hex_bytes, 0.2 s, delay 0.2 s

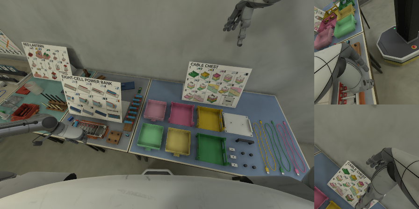R 301 231 499, 0 100 0, 1 0 100, 104, tips 9 -10 133, 25 112 135, 7 113 135, -11 113 131. L -456 710 213, -17 98 -9, -98 -17 -5, 12, tips 15 -30 134, 16 -71 135, 7 -47 80, -11 -44 71. Base. Camera 788, 0 82 57, 100 0 0

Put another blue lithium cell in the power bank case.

8107FE7FC8008008000008008008008008008008008008008008008007C879C7E8823819793E13800800800800800800800800800800800800800800800
